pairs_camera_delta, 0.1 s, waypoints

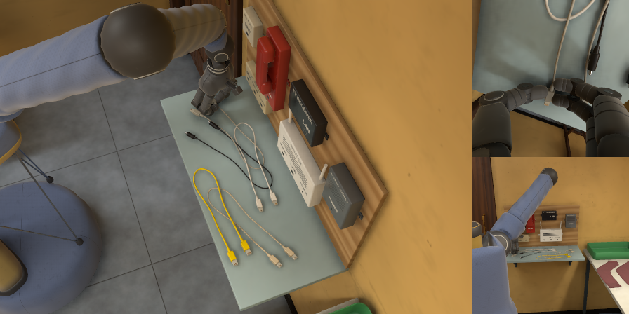R -62 -159 1559, -8 46 89, -70 61 -37, 6, tips 0 -15 158, 15 14 158, -15 13 160. Base. Camera 1238, 0 -53 -85

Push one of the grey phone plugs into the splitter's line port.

position x=-1 y=-16 z=-26 rotation rx=+0.2 ry=-0.7 rz=-0.7 grip=-6 thumb thumb_x=+0 thumb_y=+8 thumb_z=-3 index index_x=+0 index_y=-4 index_z=-1 middle middle_x=+0 middle_y=-8 middle_z=-3 | base forward=+0 left=+0 turn_left=+0.0
